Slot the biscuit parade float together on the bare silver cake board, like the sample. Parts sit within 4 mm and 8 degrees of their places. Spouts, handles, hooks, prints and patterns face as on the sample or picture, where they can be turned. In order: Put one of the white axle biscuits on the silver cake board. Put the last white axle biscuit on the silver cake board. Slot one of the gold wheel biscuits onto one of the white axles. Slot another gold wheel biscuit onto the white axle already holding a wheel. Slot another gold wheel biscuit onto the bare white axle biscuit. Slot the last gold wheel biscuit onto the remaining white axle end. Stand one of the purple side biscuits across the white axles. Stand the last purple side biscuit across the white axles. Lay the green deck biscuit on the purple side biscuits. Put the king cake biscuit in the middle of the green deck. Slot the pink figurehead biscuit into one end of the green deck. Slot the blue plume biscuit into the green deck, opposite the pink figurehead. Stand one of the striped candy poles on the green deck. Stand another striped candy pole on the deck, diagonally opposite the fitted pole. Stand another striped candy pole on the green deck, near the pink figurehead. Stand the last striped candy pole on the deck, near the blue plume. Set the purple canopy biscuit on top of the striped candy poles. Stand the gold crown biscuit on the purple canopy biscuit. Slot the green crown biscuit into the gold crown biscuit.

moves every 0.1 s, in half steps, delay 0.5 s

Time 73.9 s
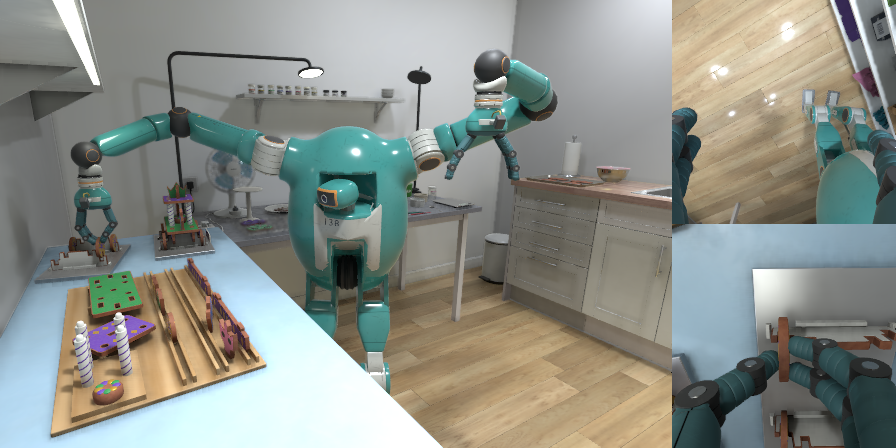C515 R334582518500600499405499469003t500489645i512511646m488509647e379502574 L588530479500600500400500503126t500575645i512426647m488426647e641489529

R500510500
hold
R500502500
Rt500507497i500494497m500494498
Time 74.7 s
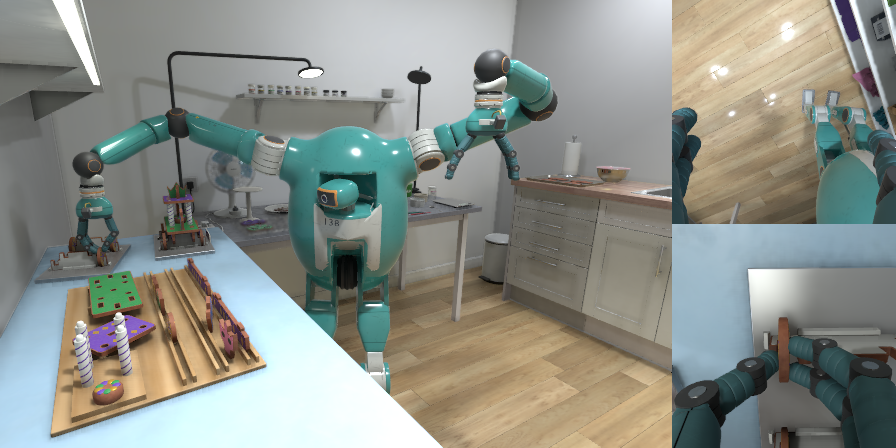C515 R334588518500600499405499469003t500489645i512511646m488509647e378502572 L588530479500600500400500503126t500575645i512426647m488426647e641489529

Rt500497500i500504500m500504500
Rt500496500i500505500m500505500
Rt500495500i500506501m500508500
hold
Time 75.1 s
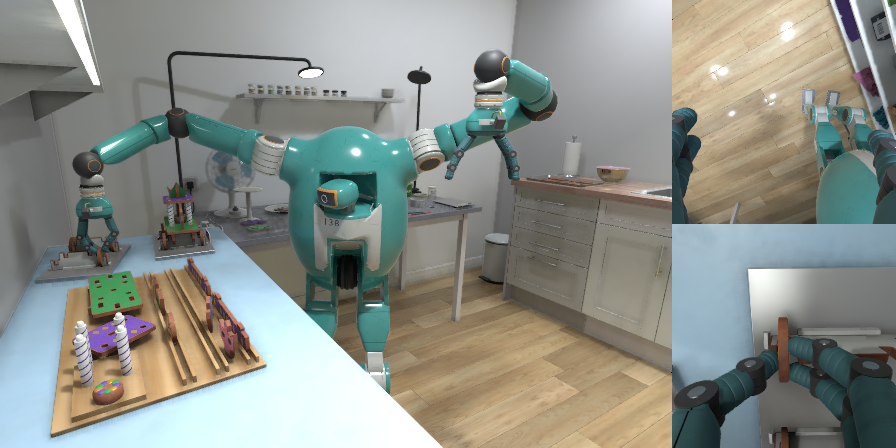C515 R334589518500600499405499469004t500489645i512511646m488509647e378502572 L588530479500600500400500503126t500575645i512426647m488426647e641489529

Rm500505500
Rm500503500
R500498500t500499500i500501500m500502500
R500488500
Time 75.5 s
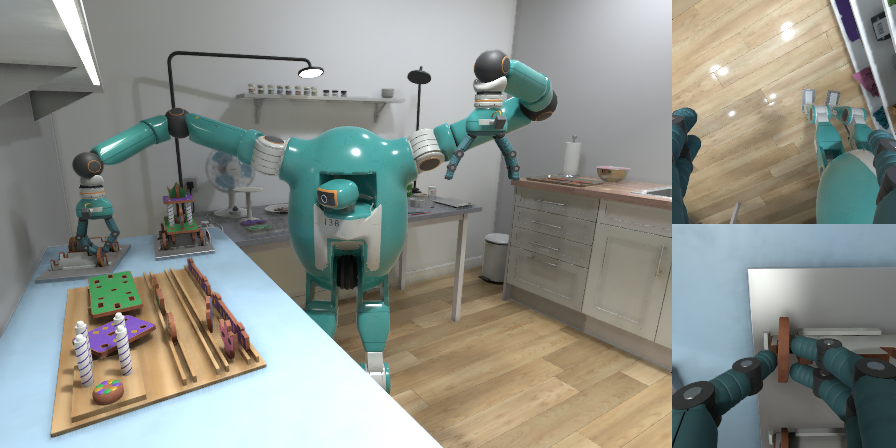C515 R334589518500600499405499469010t500486646i512514646m488512647e378502572 L588530479500600500400500503126t500575645i512426647m488426647e641489529

R499478501i500501500
R500476503i500500499m500499500e502504513
R500478500i500499500m500498500
R501488499
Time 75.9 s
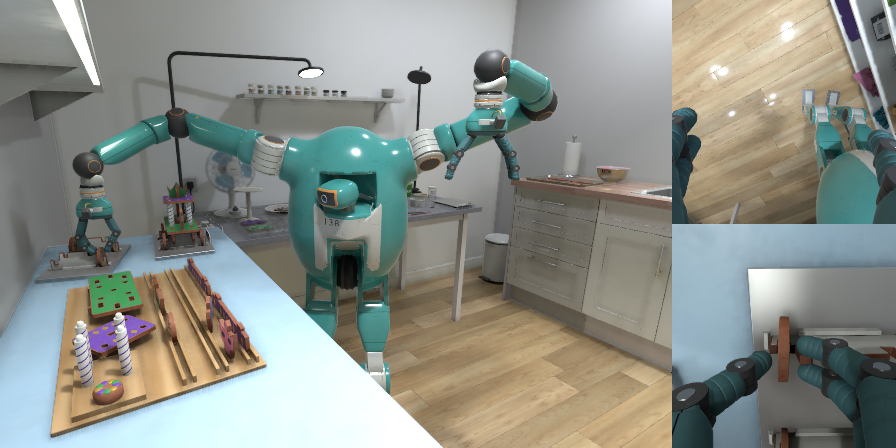C515 R334589518500600499405499469019t500482646i512518647m488518647e378502572 L588530479500600500400500503126t500575645i512426647m488426647e641489529

R500496500
hold
R500500500500502500500
hold
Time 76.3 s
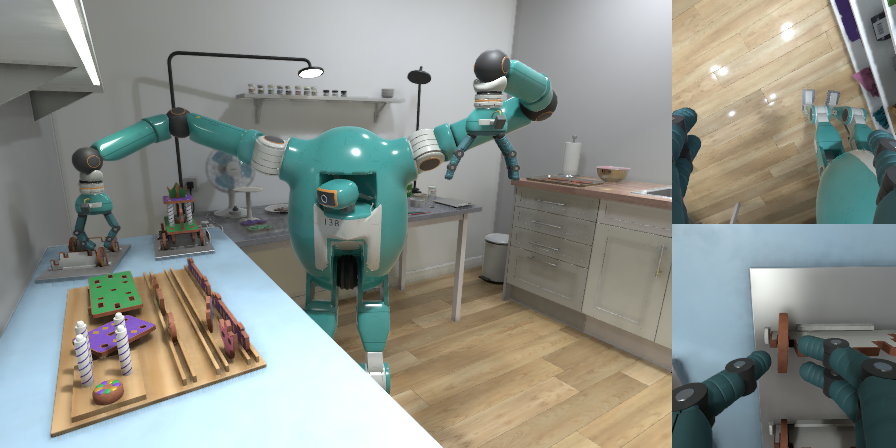C515 R334585518500600499405499469021t500481646i512519647m488520647e378502574 L588530479500600500400500503126t500575645i512426647m488426647e641489529

hold
hold
hold
hold
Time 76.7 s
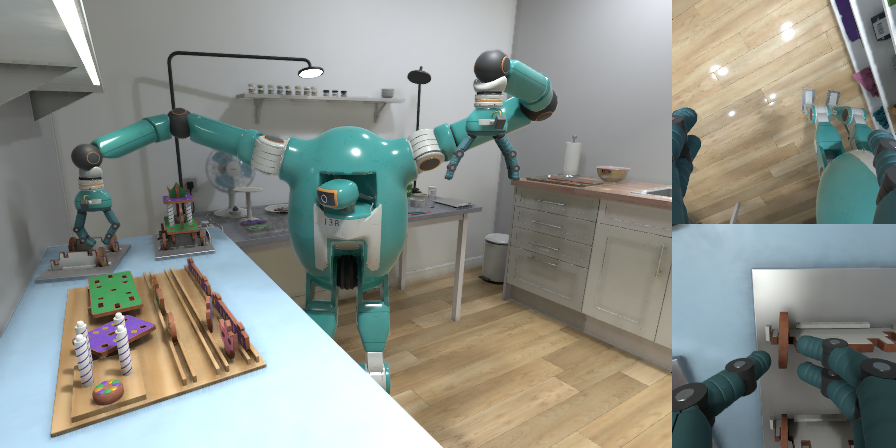C515 R334583518500600499405499469019t500481646i512518647m488518647e379503574 L588530479500600500400500503126t500575645i512426647m488426647e641489529

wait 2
R512496487501492501500t500492500i500508500m500508500
R524490473501484501500t500483500i500516500m500517500
R538488459503476500500t500476500i500524500m500524500
R549488447503470500500t500480500i500521500m500521500
R557488438504466501500
R559488435503464503500
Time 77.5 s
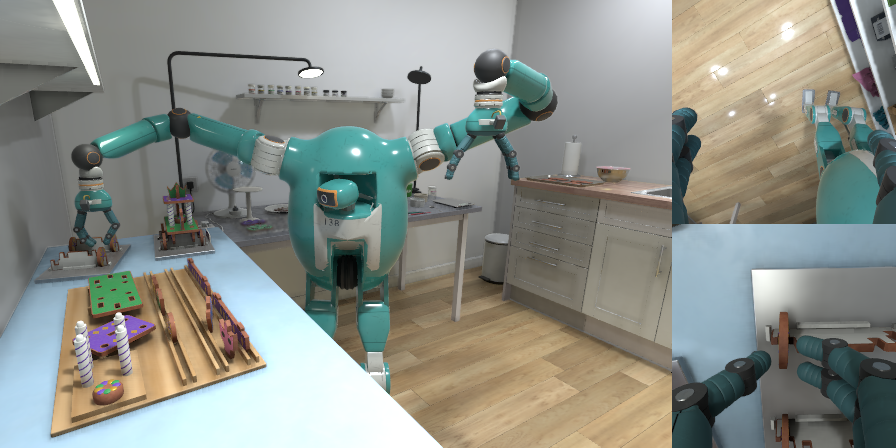C515 R334583518500600499405499469019t500481646i512518647m488518647e379503574 L588530479500600500400500503126t500575645i512426647m488426647e641489529

R561490436503462500500
R558490436503464500500
R558492436503464503500
R559492435503464503500
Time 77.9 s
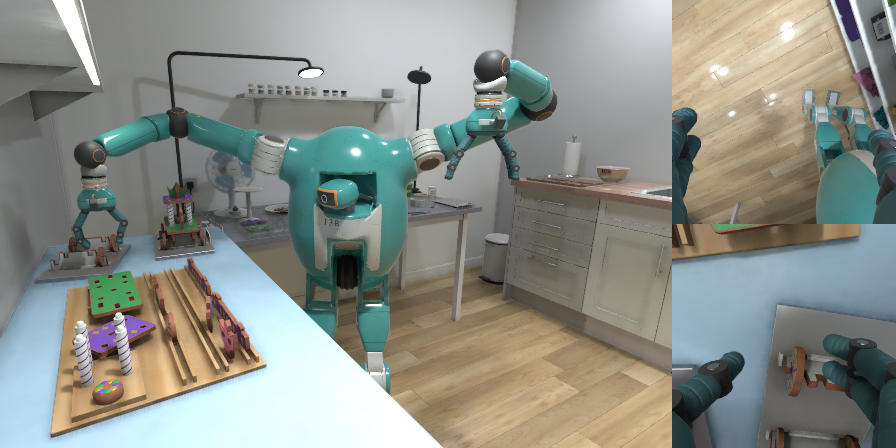C515 R344581508499600501413499451065t500458646i512540647m488540647e378502571 L588530479500600500400500503126t500575645i512426647m488426647e641489529

R561496436503464503500
R559498438502464504500
R561500436500464503500
R559500438500464503500
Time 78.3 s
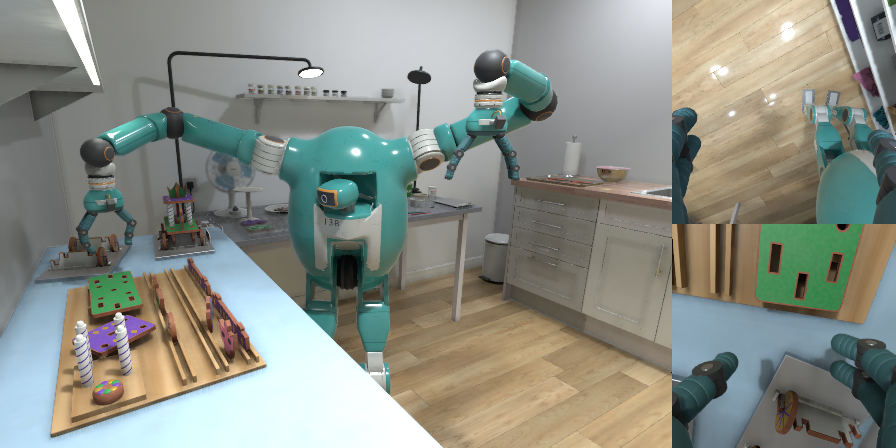C515 R357578494497600503430500429072t500455646i512544647m488544647e376502563 L588530479500600500400500503126t500575645i512426647m488426647e641489529

R561498436502462504500
R558498436502464504500
R558500436499464504500
R559500438499464504500e514498437
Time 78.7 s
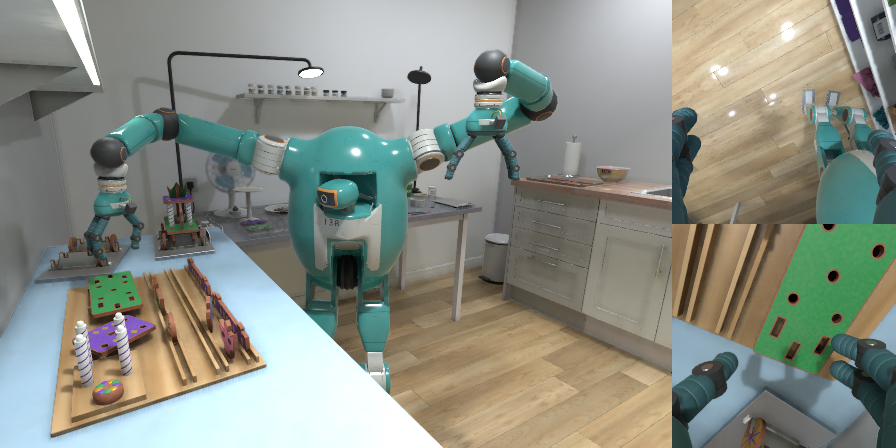C515 R370577480493600503452500412072t500455646i512544647m488544647e375503552 L588530479500600500400500503126t500575645i512426647m488426647e641489529

R559498438500464503500
R559498438502464504500
R559500438502464504500
R559500438500464503500
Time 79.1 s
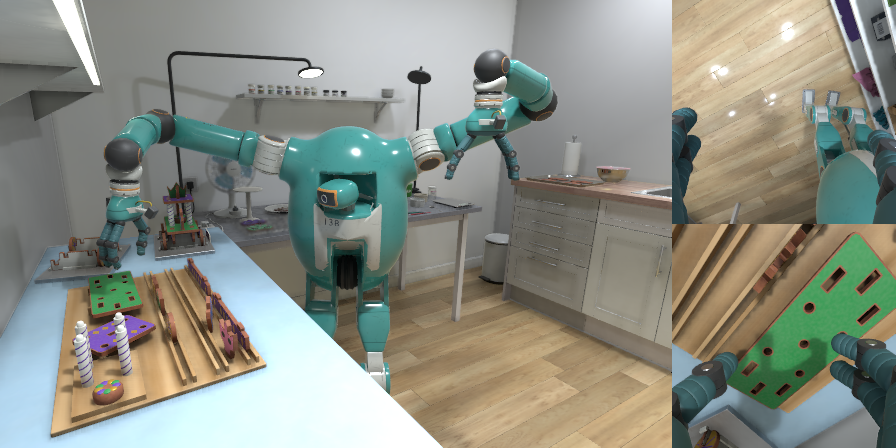C515 R383577466490599502479499402072t500455646i512544647m488544647e376505538 L588530479500600500400500503126t500575645i512426647m488426647e641489529

R559498438499464504500
R559498438500464506500
R559500438502462504500e541502437
R559500438502462504500e544502440
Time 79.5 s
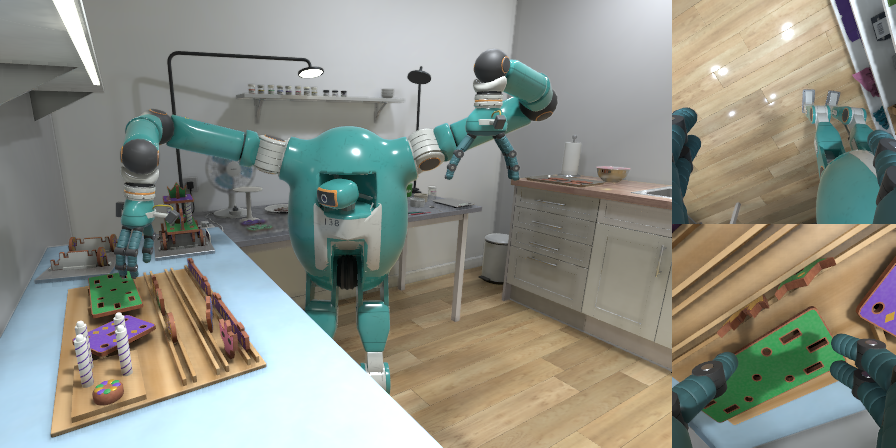C515 R396577452486599499507500400072t500455646i512544647m488544647e381505524 L588530479500600500400500503126t500575645i512426647m488426647e641489529

R558500439499464504500e546506444
R557500441499466504500e547508448
R550510445500470503500e545512454
R542526457500474503500
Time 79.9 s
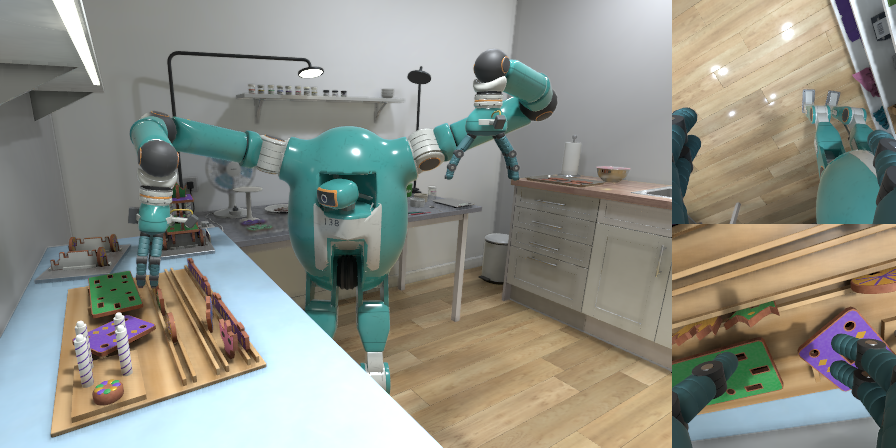C515 R409577438484599495535501406072t500455646i512544647m488544647e388507509 L588530479500600500400500503126t500575645i512426647m488426647e641489529

R523532475500484503500
R507532493
R499522501
hold
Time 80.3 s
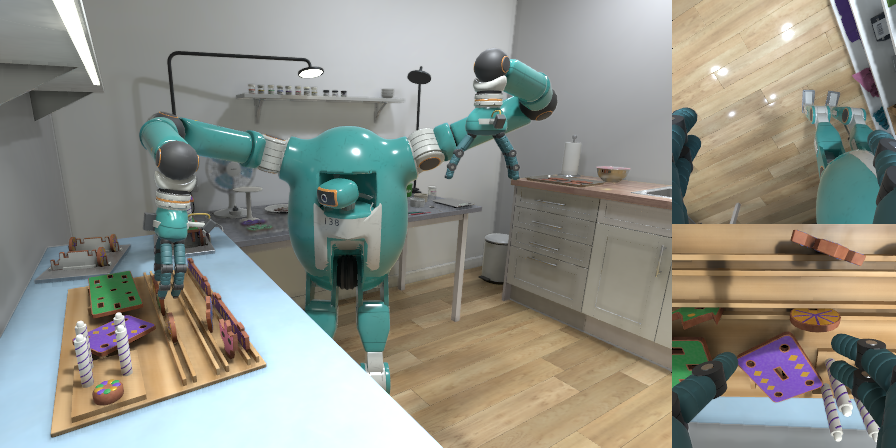C515 R422577424483598491558503419072t500455646i512544647m488544647e398508497 L588530479500600500400500503126t500575645i512426647m488426647e641489529

hold
hold
R500514500499502499500
R499528501499504499500
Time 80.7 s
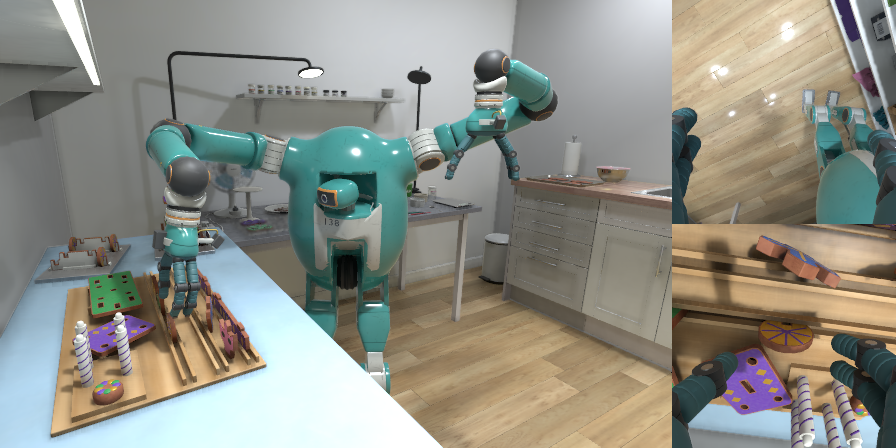C515 R426584420482598490566504425072t500455646i512544647m488544647e403512491 L588530479500600500400500503126t500575645i512426647m488426647e641489529

R499538501
R500538500
R501536499
R501530499
R499518501
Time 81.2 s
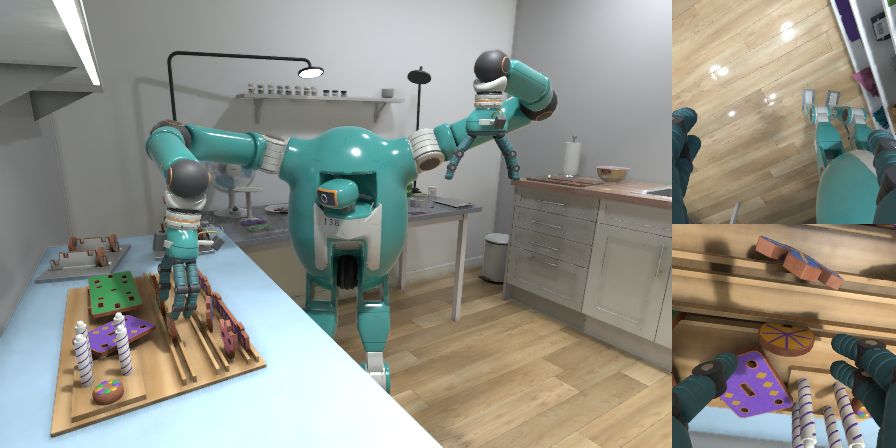C515 R426585420483598490565504424072t500455646i512544647m488544647e403513491 L588530479500600500400500503126t500575645i512426647m488426647e641489529

hold
hold
hold
Rt500504500i500496500m500496500
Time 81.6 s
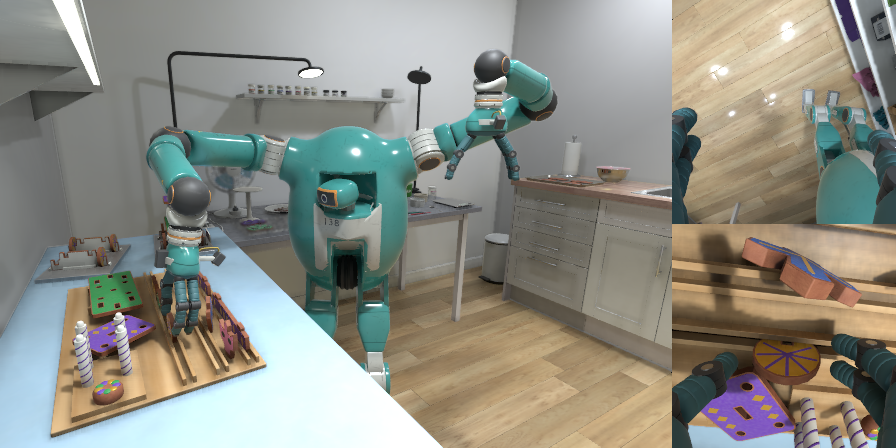C515 R426593420483598490565503424072t500455646i512544647m488544647e403517490 L588530479500600500400500503126t500575645i512426647m488426647e641489529

Rt500512500i500488500m500488500
hold
Rt500501500i500499500m500499500
Rt500505499i500496499m500496499
Rt500508498i500495499m500494499
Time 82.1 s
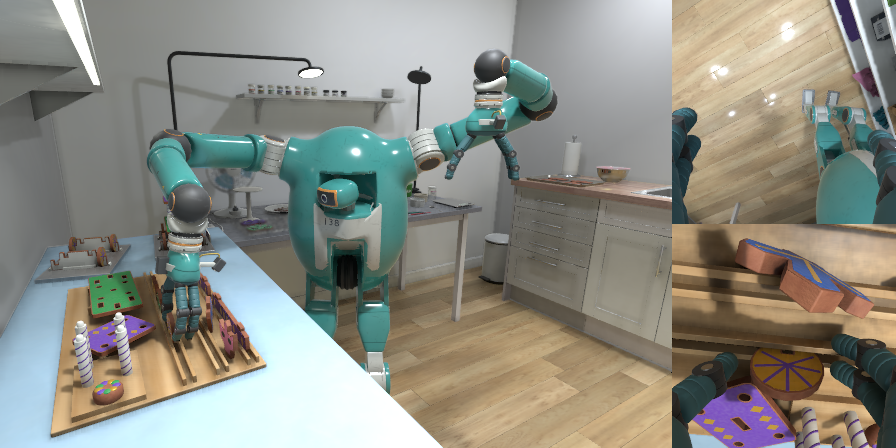C515 R426595420483598490564503424072t500455646i512544647m488544647e403518490 L588530479500600500400500503126t500575645i512426647m488426647e641489529

Ri500493499m500492499
Rt500508498i500494499m500492499
Rt500507499m500490499
hold
Ri500498500
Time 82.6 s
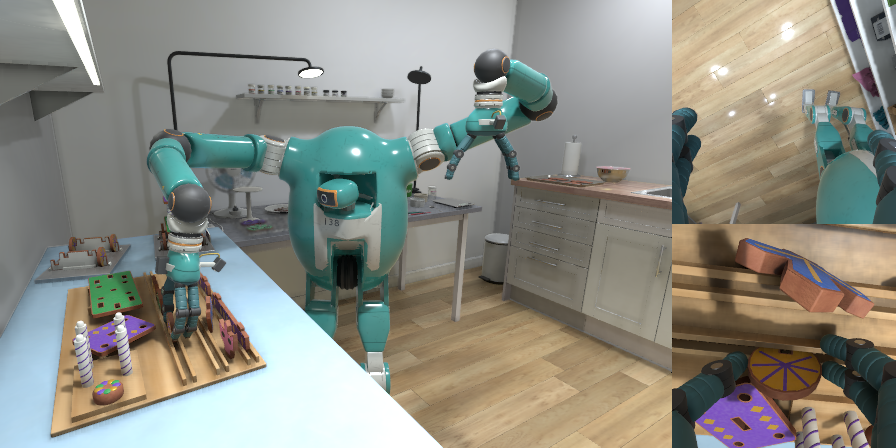C515 R426595420483598490564503424056t500463646i512536647m488537647e403518490 L588530479500600500400500503126t500575645i512426647m488426647e641489529

R500498500t500507499
R500480500
R497460503e496474507
R474450520499502501500
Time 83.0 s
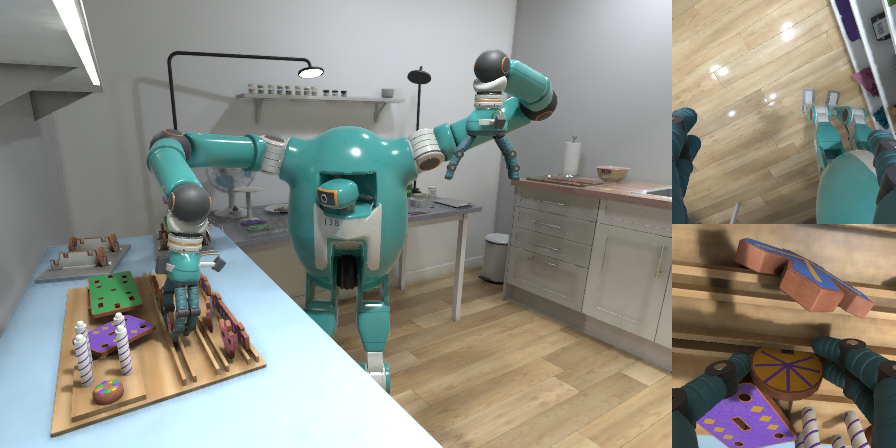C515 R426595420483598490564503424048t500467645i512528645m488536647e403518490 L588530479500600500400500503126t500575645i512426647m488426647e641489529

R449452541500504500500
R429468554501504499500
R418484563500506500500
R415494566500506500500
R415494566501504499500
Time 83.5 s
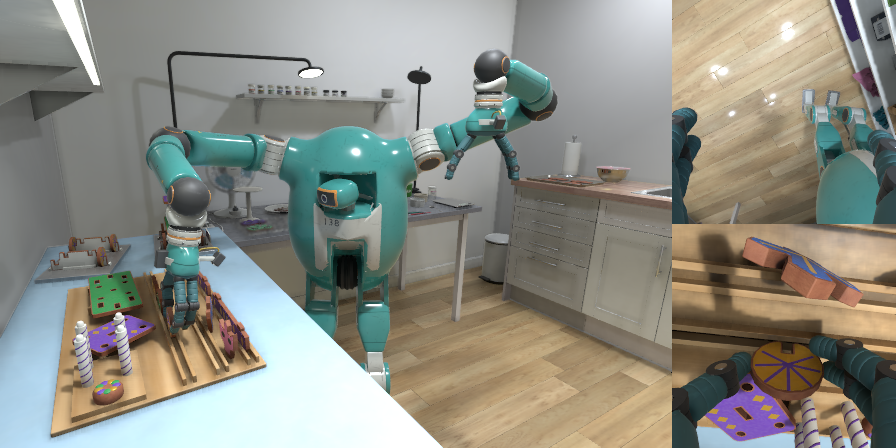C515 R425591420483598489564503424047t500467645i512527645m488536647e403515491 L588530479500600500400500503126t500575645i512426647m488426647e641489529

R412494566501504499500
R412494566500506500500e464484578
R414494568500506500500
R415494566500506500500
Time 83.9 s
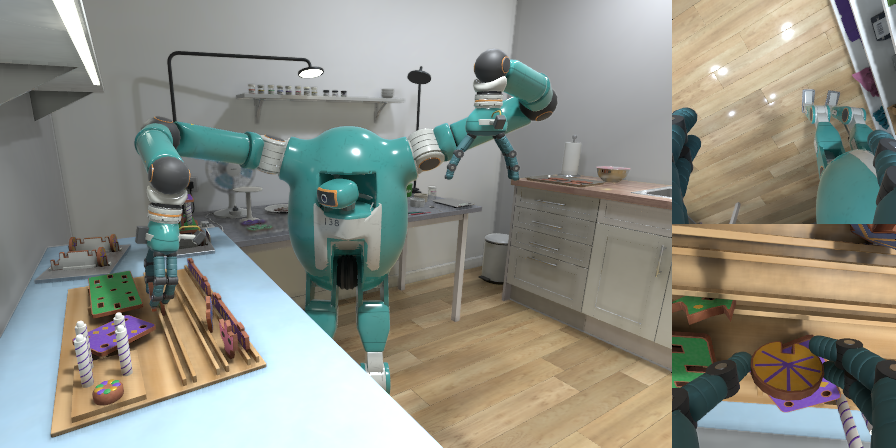C515 R411583431482598489562503421047t500467645i512527645m488536647e391510503 L588530479500600500400500503126t500575645i512426647m488426647e641489529

R415498566
R415494566501504499500
R414494568501506499500
R415494566500506500500
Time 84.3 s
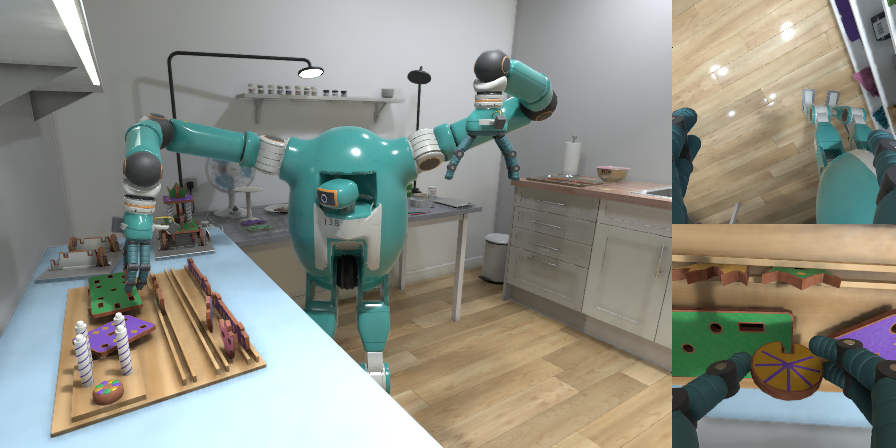C515 R392582446482598490559502419047t500467645i512527645m488536647e381507521 L588530479500600500400500503126t500575645i512426647m488426647e641489529

R412494566500506500500
R412494566500506500500
R415496566
R415494566501504501500
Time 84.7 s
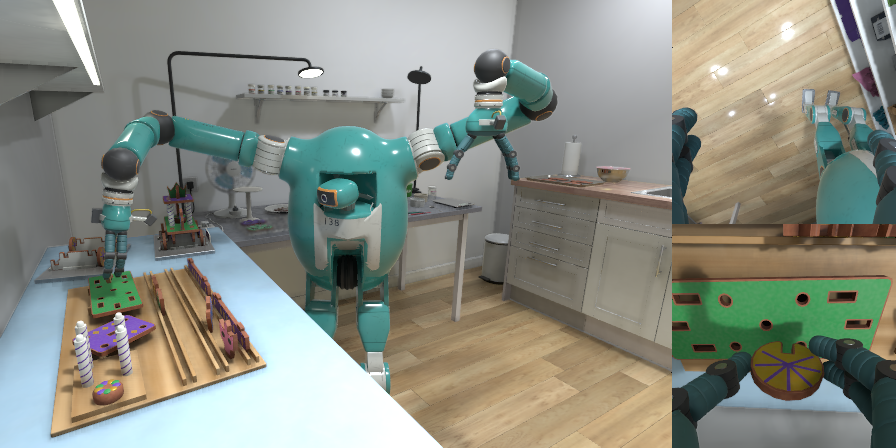C515 R373581461483598491556502417047t500467645i512527645m488536647e376505538 L588531479500600500400500503126t500575645i512426647m488426647e641489529

R415494566500506500500
R415494566500506500500e503502532
R414496568500506500500e501506525
R415494566500506500500
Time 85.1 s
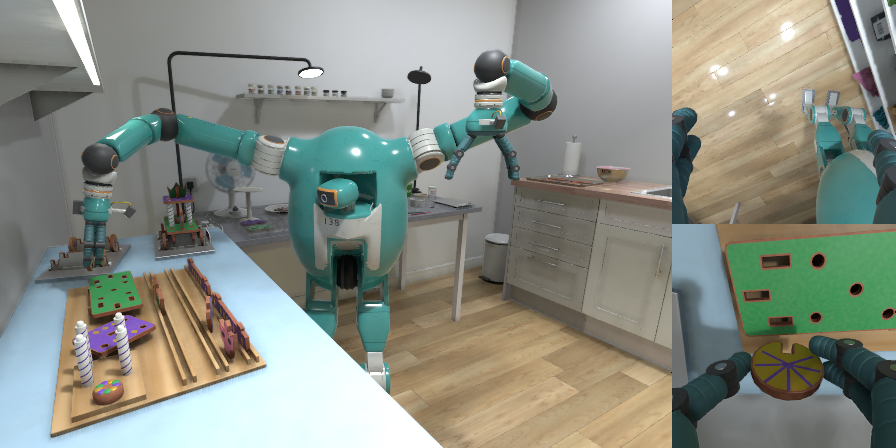C515 R354580476483598491552501415047t500467645i512527645m488536647e375503552 L588530479500600500400500503126t500575645i512426647m488426647e641489529

R415492566500506500500t500505499m500489498
R417498565
R426510557500504500500
R444522544
